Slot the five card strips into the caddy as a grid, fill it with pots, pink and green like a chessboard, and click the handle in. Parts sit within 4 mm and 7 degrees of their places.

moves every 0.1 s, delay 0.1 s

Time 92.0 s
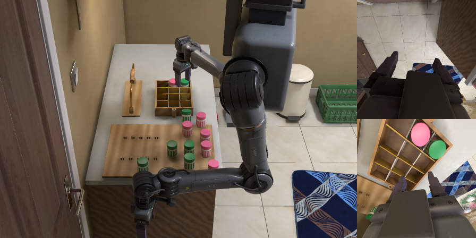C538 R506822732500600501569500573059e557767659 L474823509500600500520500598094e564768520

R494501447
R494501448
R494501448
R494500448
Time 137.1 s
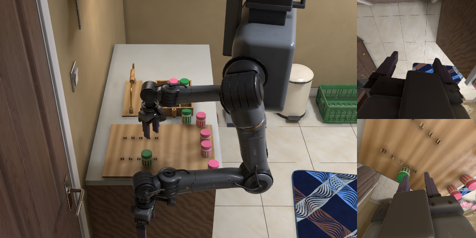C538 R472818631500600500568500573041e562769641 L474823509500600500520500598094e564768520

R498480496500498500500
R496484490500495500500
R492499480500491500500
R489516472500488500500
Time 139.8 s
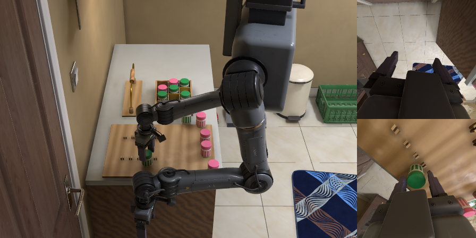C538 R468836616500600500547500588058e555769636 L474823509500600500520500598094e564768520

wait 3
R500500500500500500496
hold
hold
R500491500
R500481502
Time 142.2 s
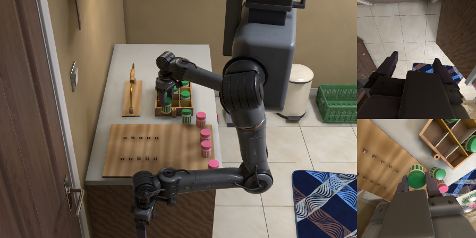C538 R488815686499600499563501578045e567770642 L474823509500600500520500598094e564768520

R513498550500504500500
R513502546500504500500
R510507532
R505511518501501500500
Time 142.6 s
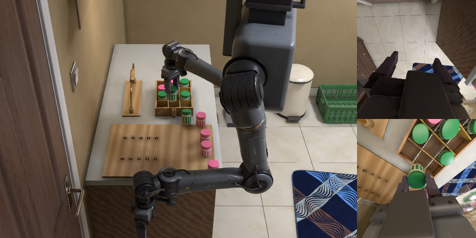C538 R494814708500600499568501574045e561769648 L474823509500600500520500598094e564768520

R502508507
hold
R500500500
hold
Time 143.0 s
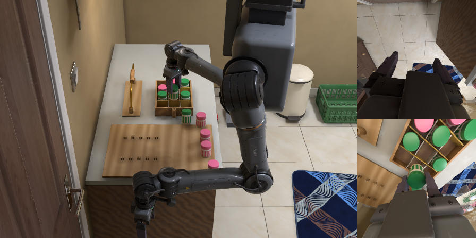C538 R495817713500600500568500573045e560769650 L474823509500600500520500598094e564768520

hold
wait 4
R500507500
R501515500
R501523499
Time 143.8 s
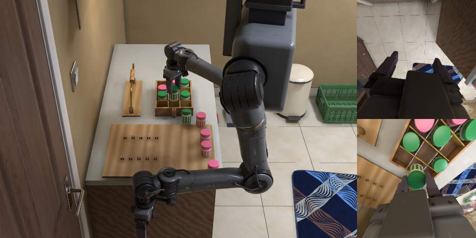C538 R495820712500600500568500573045e560769650 L474823509500600500520500598094e564768520

R500528499
R500529500
R500526500
R500519500
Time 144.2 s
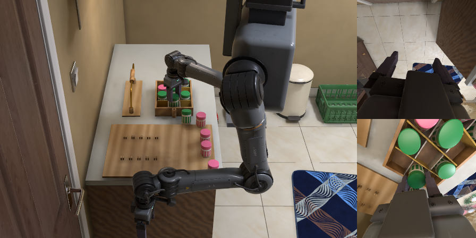C538 R495832712500600500568500573045e560769650 L474823509500600500520500598094e564768520

R500512500
R500505500
R500501500
hold
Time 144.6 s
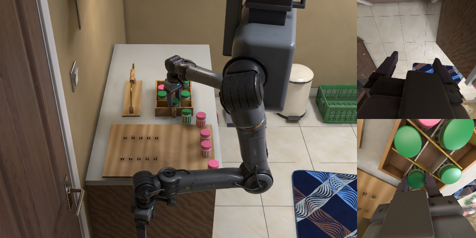C538 R495836712500600500568500573045e560769650 L474823509500600500520500598094e564768520

hold
R500500500500500500511
hold
hold
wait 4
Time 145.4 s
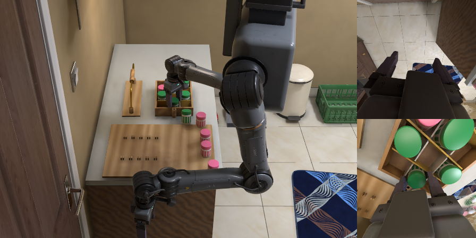C538 R495836712500600500568500573056e560769650 L474823509500600500520500598094e564768520

hold
R500492500
R500482499
R502473491500500500503
R506470480
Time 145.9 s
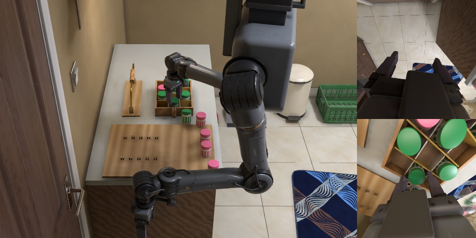C538 R495831712500600500568500573056e560769649 L474823509500600500520500598094e564768520

R510477467
R512487457
R513495451
R514499450
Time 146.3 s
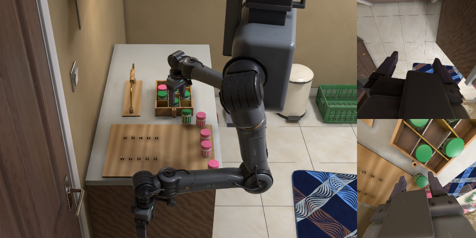C538 R500822696500600500568500573059e569770641 L474823509500600500520500598094e564768520

R514500451
R514500451e532495483
R513500451
R513501451
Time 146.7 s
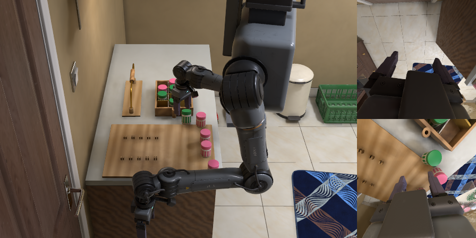C538 R506822674500600500568500573059e585768633 L474823509500600500520500598094e564768520

R514500451
R514500451
R513500452
R513500452
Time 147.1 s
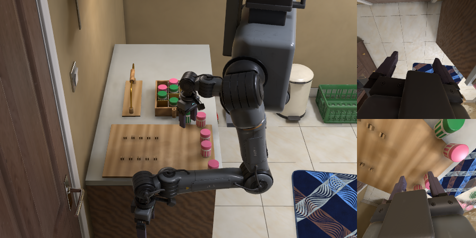C538 R512822652500600500568500573059e600765635 L474823509500600500520500598094e564768520

R515500452
R516500452
R517500452
R518500453
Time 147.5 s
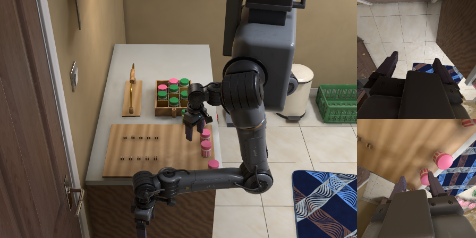C538 R519822630500600500568500573059e607761648 L474823509500600500520500598094e564768520

R521500455
R524501457
R527504460
R527507465
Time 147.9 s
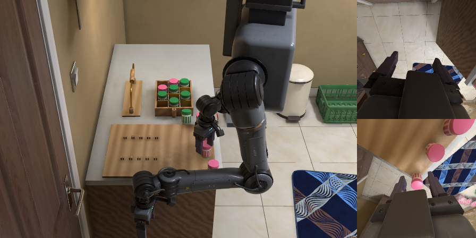C538 R530822610500600500568500573059e602760665 L474823509500600500520500598094e564768520

R520511477
R510513488
R503509495
R499503499
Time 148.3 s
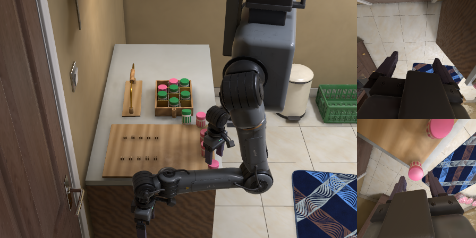C538 R538827601500600500568500573059e594760671 L474823509500600500520500598094e564768520

hold
hold
hold
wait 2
R499500500
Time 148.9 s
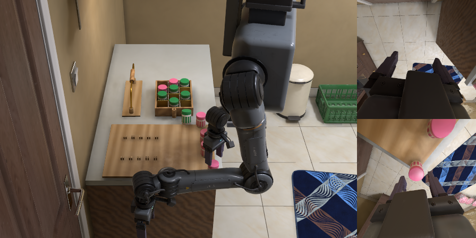C538 R537827601500600500568500573059e594760671 L474823509500600500520500598094e564768520

hold
hold
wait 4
R501509500
R501517499
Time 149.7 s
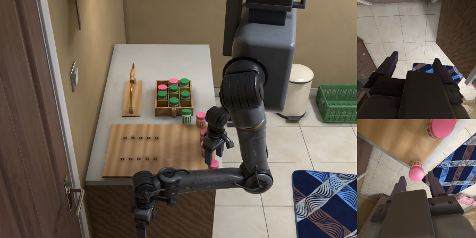C538 R537827601500600500568500573059e594761671 L474823509500600500520500598094e564768520

R501520499
R500518500
R500511500
hold
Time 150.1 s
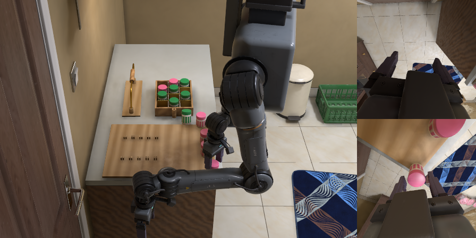C538 R537835601500600500568500573059e595761668 L474823509500600500520500598094e564768520

R500500500
R500500500500500500483
hold
hold
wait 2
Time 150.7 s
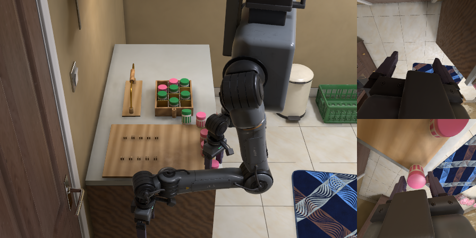C538 R537836601500600500568500573059e595761668 L474823509500600500520500598094e564768520

hold
hold
hold
R500490500500500500496
R499479501
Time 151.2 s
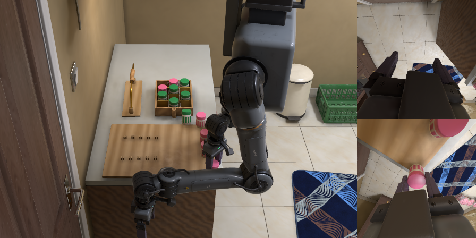C538 R537836601500600500568500573045e595761668 L474823509500600500520500598094e564768520

R496467508
R493459515
R487464527
R480475538
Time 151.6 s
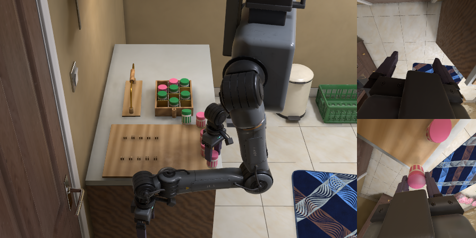C538 R536822604500600500568501573045e597760671 L474823509500600500520500598094e564768520

R477486544
R476494547e523500465
R475498548
R475499548
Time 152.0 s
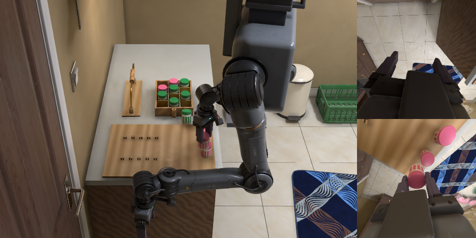C538 R526815623500600499568500573045e609758660 L474823509500600500520500598094e564768520

R475499549
R475500549
R475500548
R475499548
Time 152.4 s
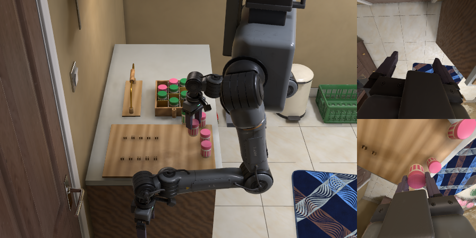C538 R516814644500600499568501573045e606762643 L474823509500600500520500598094e564768520

R475499549
R475499548
R475499548
R475499548
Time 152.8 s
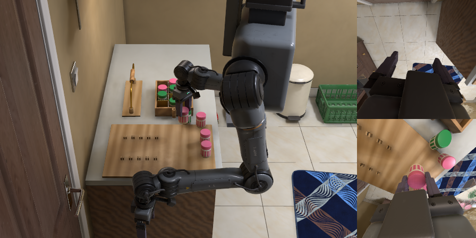C538 R505814665500600499568500573045e590768638 L474823509500600500520500598094e564768520

R475499548
R475498548
R475498548501501500500e458500515
R476499548
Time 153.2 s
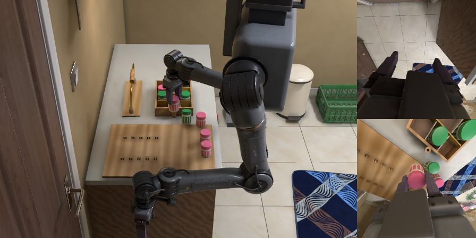C538 R494813687500600499568500573045e572770643 L474823509500600500520500598094e564768520

R476502546
R478505544
R484509531
R491511517
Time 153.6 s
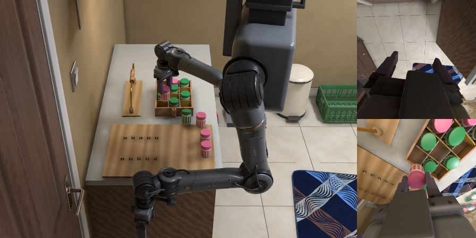C538 R483814707500600500569500573045e555768653 L474823509500600500520500598094e564768520

R497509506
hold
hold
hold
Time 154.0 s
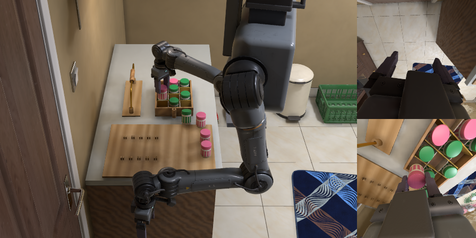C538 R481818712500600500569500573045e552767655 L474823509500600500520500598094e564768520

hold
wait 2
R500507500
R499515500499500500500
R500523499
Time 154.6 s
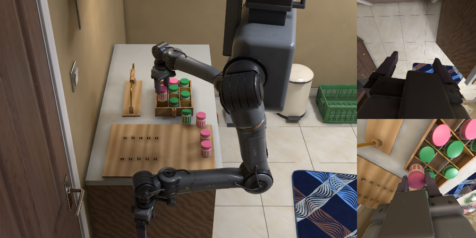C538 R481820712500600500569500573045e552767655 L474823509500600500520500598094e564768520

R500527500
R500529500
R500526500
R500519500
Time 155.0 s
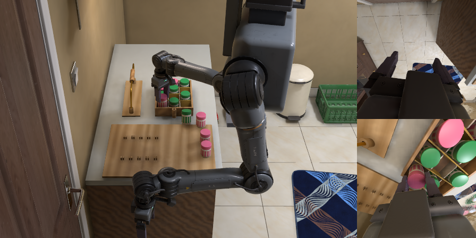C538 R481832712500600499569500573045e551766655 L474823509500600500520500598094e564768520

R500512500
hold
R500501500
hold
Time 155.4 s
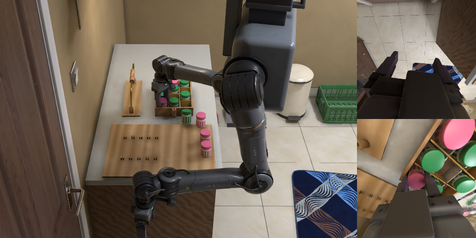C538 R481836712500600500569500573045e550766655 L474823509500600500520500598094e564768520

hold
hold
hold
R500500500500500500511
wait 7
R500493500
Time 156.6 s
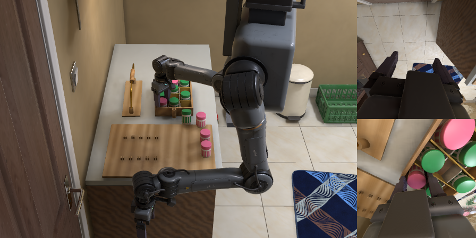C538 R481836712500600500569500573056e550766655 L474823509500600500520500598094e564768520

R500485500
R500475500
R500468500
R500472500
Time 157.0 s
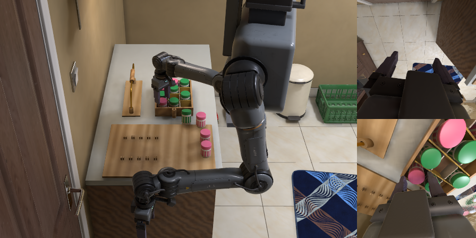C538 R481830712500600500569500573056e551766655 L474823509500600500520500598094e564768520

R500482501
R500491500
hold
R500500500
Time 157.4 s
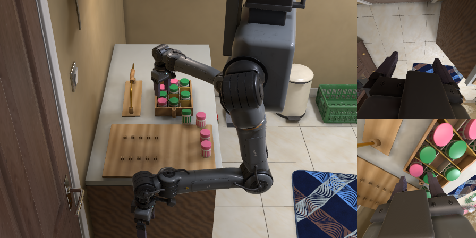C538 R481821712500600500569500573056e551767655 L474823509500600500520500598094e564768520

hold
L500499500
R500495500e500494500 L500495500e500494500
R500487500e500486500 L500487500e500486500
R499481500e500480500 L500481500e500480500
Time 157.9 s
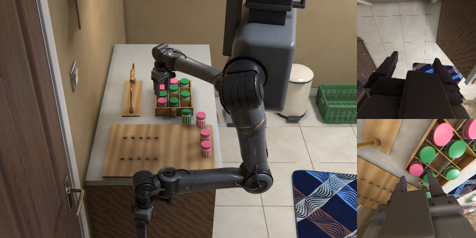C538 R481820712500600499569500573056e551766655 L474822509500600500520500598094e564767520

R500480500e500479500 L500480500e500479500
R500484500e500483500 L500485500e500483500
R500492500e500491500 L500492500e500492500
L500498500
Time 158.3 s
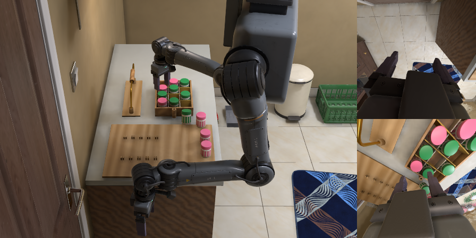C538 R481812712500600500569500573056e551757655 L474814509500600500520500598094e564759520

hold
R500500500
hold
hold
B501496500
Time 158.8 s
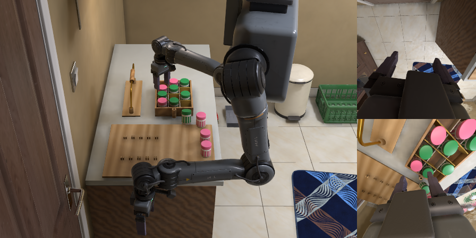C538 R481811712500600500569500573056e551757655 L474813509500600500520500598094e564758520

B502486500
B503474500
B505463500
B506454500
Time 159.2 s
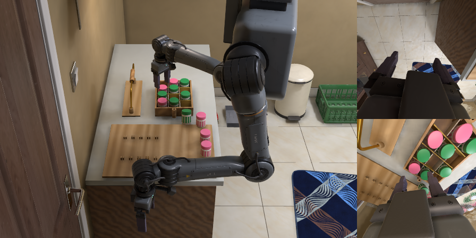C538 R481812717500600499569500573056e552757661 L474813514500600500520500598094e564758526

B507446501
B508441501
B508438500
B508437500
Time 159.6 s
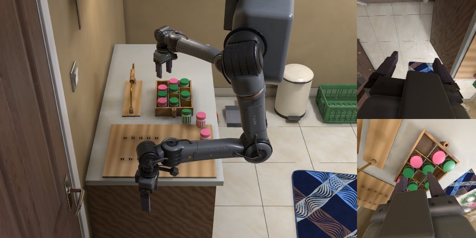C538 R483812741500600500569500573056e553757684 L476813538500600500520500598094e566758549

B508438501
B508441501
B507446500
B506454500
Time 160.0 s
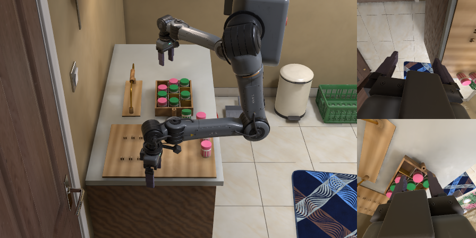C538 R485811769500600500569500573056e555757712 L478813566500600500520500598094e568758577

B505463500
B504473500
B502485500
hold
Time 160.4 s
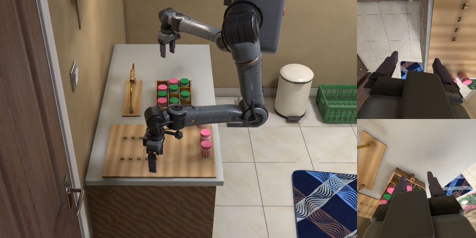C538 R486811786500600500569500573056e556757729 L480813584500600500520500598094e570758595

hold
hold
hold
hold
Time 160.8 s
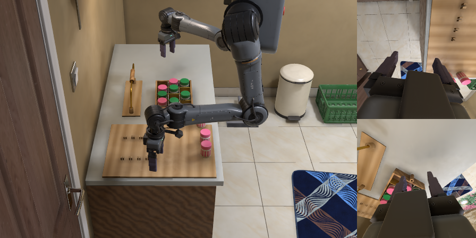C538 R486812787500600499569501573056e557757730 L480813584500600500520500598094e570758595

hold
R500491500
R500483500
R500487500
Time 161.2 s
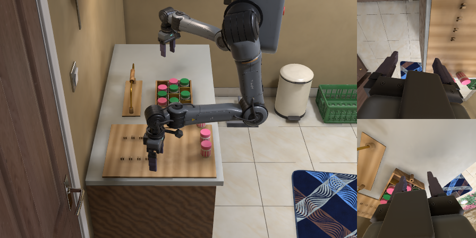C538 R486810787500600499569500573056e557757730 L480813584500600500520500598094e570758596

R500496500
R500499500500500500503
R501491494500502500500e501501494
R504480485500504500500
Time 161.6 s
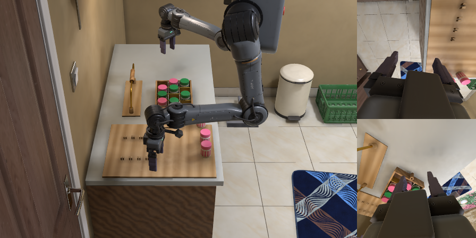C538 R486807787500600500569500573056e557757731 L480813584500600500520500598094e570758596

R508485471500507500500
R511498458500510500500
R513508450500512500500
R514511449500513500500
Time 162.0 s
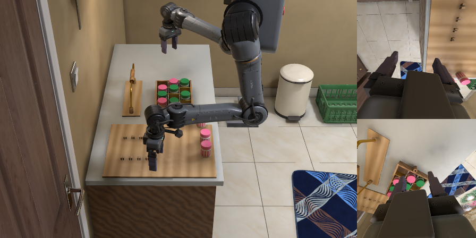C538 R489801775500600500576500565059e563759724 L480813584500600500520500598094e570758596

R513513450499513500500
R513513450499513500500
R513513450500513500500
R514513450500513500500
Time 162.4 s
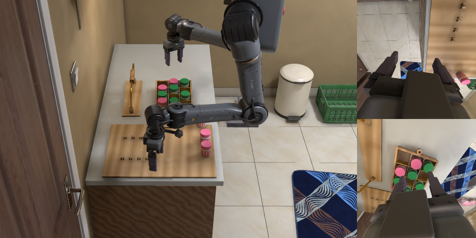C538 R495806752500600500588500548059e578760716 L480813584500600500520500598094e570758596

R513513451499513500500
R513513450499513500500
R513512450500512500500
R514513450500512500500
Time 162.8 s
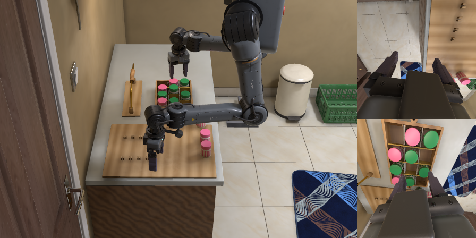C538 R501812730499600500595501530059e590759716 L480813584500600500520500598094e570758596

R513513451499513500500
R512513450499513500500
R512516452500512500500
R512519456500512500500
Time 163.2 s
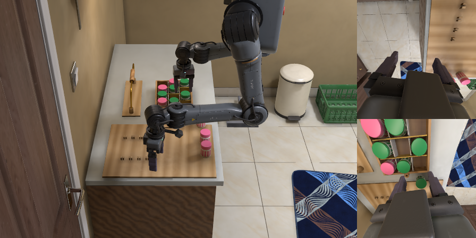C538 R507818708500600500599500511059e595758721 L480813584500600500520500598094e570758596

R508520468499509500500
R504518482499504500500
R502512492
R501505498500500500500
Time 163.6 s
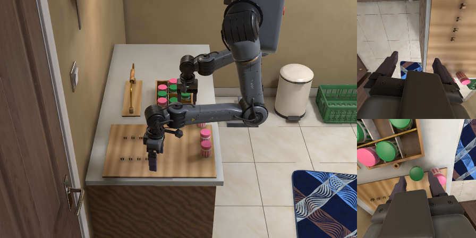C538 R511827693500600500600500498059e594758721 L480813584500600500520500598094e570758596

hold
hold
hold
hold
hold
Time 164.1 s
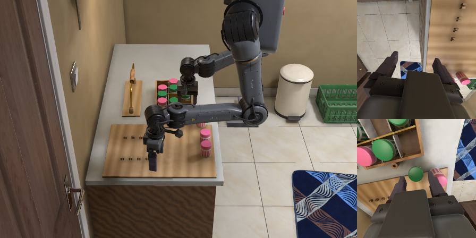C538 R511828693500600500600500498059e594758720 L480813584500600500520500598094e570758596

R499502499500499500500
R498506498500497500500
R498512498500497500500
R499516499500498500500
R500516499
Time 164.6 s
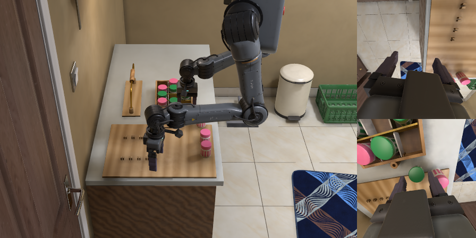C538 R510831692500600500600500501059e594758718 L480813584500600500520500598094e570758596

R501513499
R500507500
R500502501
hold
